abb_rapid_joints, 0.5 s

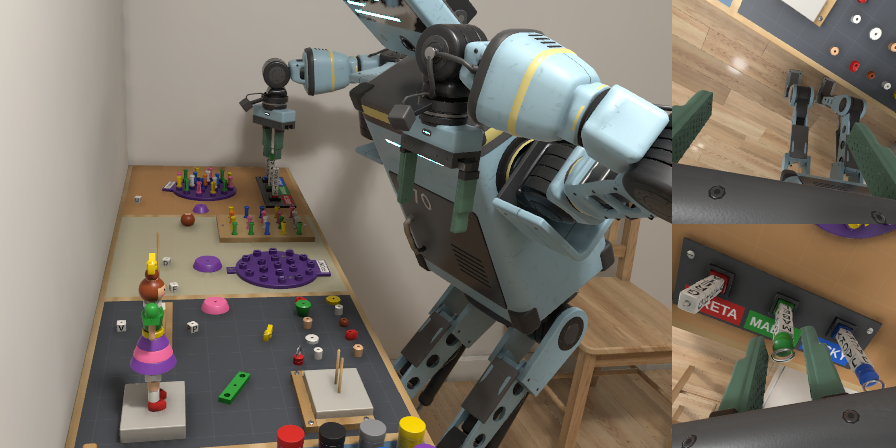R joints 108 135 -84 114 97 -84 -40, 135 -646 109, 0 0 -100, 32 -95 0, 28. L joints 156 60 -88 132 126 -102 76, 321 244 280, 0 0 -100, 0 -100 0, 110. Torso joints 366. Base. Camera 892 926 576, -49 -80 -35, -86 50 8
T_ROB_R: MoveAbsJ [108.1,135.5,-84.1,113.9,96.9,-84.3,-40.2], vmax, fine, tool0;
T_ROB_R: g_MoveTo 28.3;
T_ROB_L: MoveAbsJ [155.8,60.5,-87.9,132.2,126.0,-101.7,76.0], vmax, fine, tool0;
T_ROB_L: g_MoveTo 110.0;
Set_torso [365.6];
Set_base [0.0,0.0,0.0];

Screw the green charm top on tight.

T_ROB_R: MoveAbsJ [111.5,135.1,-84.7,113.9,95.3,-87.1,-102.8], vmax, fine, tool0;
